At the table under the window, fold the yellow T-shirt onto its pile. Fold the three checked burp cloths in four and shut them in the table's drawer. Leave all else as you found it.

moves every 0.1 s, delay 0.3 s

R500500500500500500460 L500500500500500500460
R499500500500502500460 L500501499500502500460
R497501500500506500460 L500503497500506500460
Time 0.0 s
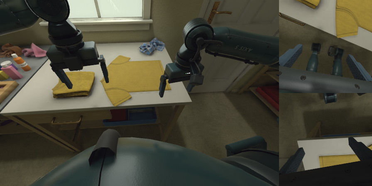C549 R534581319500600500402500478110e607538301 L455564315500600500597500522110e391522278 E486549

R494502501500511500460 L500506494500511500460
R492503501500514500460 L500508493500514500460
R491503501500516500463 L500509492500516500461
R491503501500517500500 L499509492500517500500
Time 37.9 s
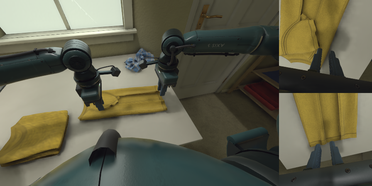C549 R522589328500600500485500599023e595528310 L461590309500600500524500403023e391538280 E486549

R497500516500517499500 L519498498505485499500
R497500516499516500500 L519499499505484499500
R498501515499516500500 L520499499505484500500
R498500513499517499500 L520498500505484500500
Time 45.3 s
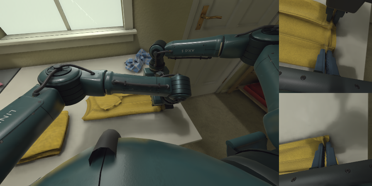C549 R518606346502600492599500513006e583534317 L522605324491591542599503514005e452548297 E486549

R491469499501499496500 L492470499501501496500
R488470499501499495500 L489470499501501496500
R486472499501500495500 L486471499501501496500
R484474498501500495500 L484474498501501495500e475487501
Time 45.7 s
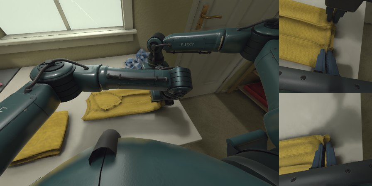C549 R517597345506599492599495513006e581530318 L520597323494591542599501513005e449544297 E486549

R482476499501500494500 L482476499501501494500
R480478500502500494500 L480478499501501495500
R479482500502499494500 L479482500501501495500
R481486500501499495500 L481486500501501496500
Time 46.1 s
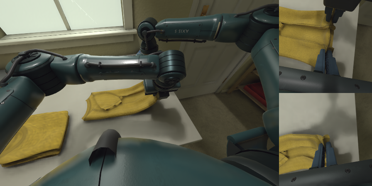C549 R511585344512599493598489514006e574524319 L515585323500590543599494512005e440539298 E486549

R484490501501500496500 L485490500501501497500
R489493501 L490493500501501498500
R495497500 L495497500
L498499501500500499500
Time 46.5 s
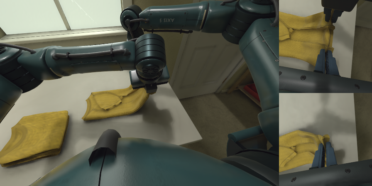C549 R502577344521598495597480514006e562519321 L507577323508589545599486510005e428537297 E486549

R500500500
L500500500
hold
hold
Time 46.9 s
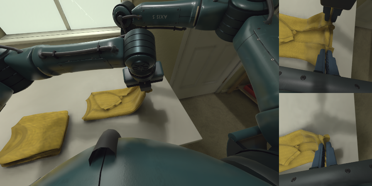C549 R499575344522597496597478514006e558518321 L504575323510589545598484510005e424537296 E486549

R500501500500500499500
hold
hold
hold
hold
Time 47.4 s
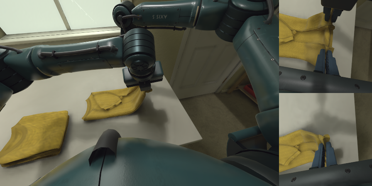C549 R499575344523597495597478514006e558518321 L504575323510589545598484510005e424537296 E486549

hold
B500504500
B500510500
B500518500
B500524500
B500529500
